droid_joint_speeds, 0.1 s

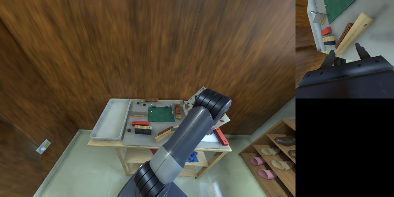R joints 100 52 92 46 71 100, 149 -387 892, 73 22 -65, -46 -55 -70, 68. Torso joints 526. Base. Camera -2 88 1566, 54 -58 -61, -73 -68 0

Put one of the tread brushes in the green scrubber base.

[-0.24, -0.22, 0.06, -0.28, -0.26, -0.85, 0.38, 0.000, 0.000, 0.000, 0.00]
